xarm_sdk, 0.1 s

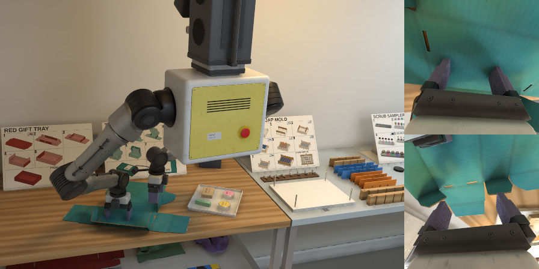R 324 81 108, -3 2 -100, 84 -55 -3, 92. L 372 233 15, 0 0 -100, -55 -84 0, 80. Base. Camera -1192 662 985, 83 -43 -34, -44 -90 5
right.set_servo_cartesian([324.0, 81.1, 108.3, -178.0, -0.1, 56.7])
right.set_gripper_position(836)
left.set_servo_cartesian([371.6, 233.0, 14.8, -180.0, -0.2, -33.1])
left.set_gripper_position(723)
base.move(0.0, 0.0, 0.0)

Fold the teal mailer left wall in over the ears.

right.set_servo_cartesian([353.8, 59.5, 102.3, -169.4, 0.1, 56.7])
left.set_servo_cartesian([365.6, 230.8, 1.7, -180.0, 0.0, -33.1])
